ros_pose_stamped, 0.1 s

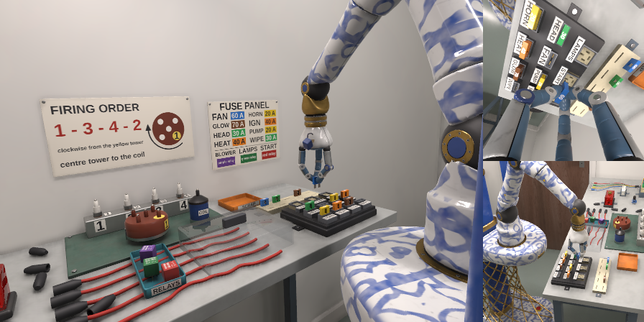R 475 31 109, 4 -2 -100, 95 31 4, 0, tips 0 -10 144, 4 6 143, -6 6 143. Base. Camera -212 417 304, 96 -24 -17, -25 -97 -6
pose: {position: {x: 0.4752, y: 0.0309, z: 0.1093}, orientation: {x: 0.587, y: 0.809, z: 0.004, w: 0.025}}
gripper: {position: 0.0003}
thumb: {thumb_x: 0.0000, thumb_y: -0.0098, thumb_z: 0.1443}
index: {index_x: 0.0037, index_y: 0.0056, index_z: 0.1431}
middle: {middle_x: -0.0056, middle_y: 0.0055, middle_z: 0.1426}
base: {forward: 0.0000, left: 0.0000, turn_left: 0.000}

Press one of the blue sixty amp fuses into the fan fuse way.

pose: {position: {x: 0.4435, y: 0.0353, z: 0.0971}, orientation: {x: 0.591, y: 0.806, z: 0.004, w: 0.025}}
gripper: {position: 0.0464}
thumb: {thumb_x: 0.0000, thumb_y: 0.0241, thumb_z: 0.1173}
index: {index_x: -0.0309, index_y: -0.0177, index_z: 0.1004}
middle: {middle_x: 0.0300, middle_y: -0.0169, middle_z: 0.1019}
